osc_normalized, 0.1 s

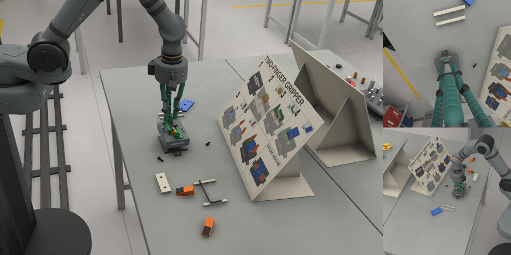R 544 11 88, 0 1 -100, 67 74 1, 19. Base. Camera 571 -1046 777, 4 82 -57, 100 -1 6

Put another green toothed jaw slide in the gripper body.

[0.000, 0.000, 0.000, 0.000, 0.000, 0.000, 0.83, 0.000, 0.000, 0.000]
